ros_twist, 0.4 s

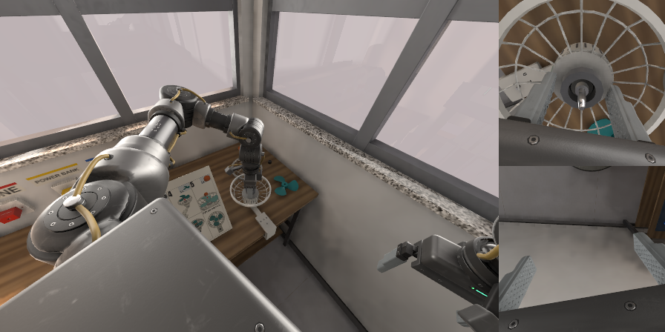R 356 -152 336, 0 0 -100, 0 100 0, 110. L 462 335 122, -1 0 -100, 80 60 -1, 57. Base. Head 40 45. Camera 113 52 709, 55 45 -70, 64 -77 0

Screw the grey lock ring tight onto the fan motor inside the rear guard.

right_twist: {linear: {x: 0.000, y: 0.000, z: 0.000}, angular: {x: 0.00, y: 0.00, z: 0.00}}
right_gripper: {position: 0.110}
left_twist: {linear: {x: 0.000, y: 0.000, z: 0.000}, angular: {x: 0.00, y: 0.00, z: -0.01}}
left_gripper: {position: 0.051}
cmd_vel: {linear: {x: 0.000, y: 0.000}, angular: {z: 0.000}}
head: {pan: 0.00, tilt: 0.00}
